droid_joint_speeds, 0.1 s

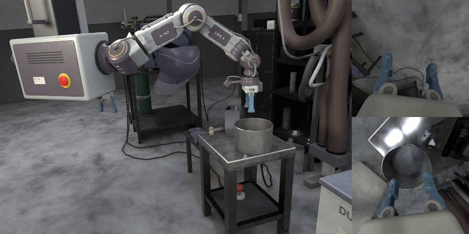R joints 140 49 -33 74 10 -46 8, 293 -604 620, 2 0 -100, 95 32 1, 50. L joints 123 0 27 110 24 -15 9, 349 115 557, 0 0 -100, 0 100 0, 72. Torso joints 182. Base. Camera -732 -720 932, 87 37 -32, 36 -93 -7

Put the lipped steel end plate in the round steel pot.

[0.42, -0.25, -0.20, 0.45, 0.08, 0.05, 0.00, 0.31, 0.00, -0.01, 0.01, -0.01, 0.00, -0.01, 0.00, 0.00, 0.000, 0.000, 0.000, 0.00]
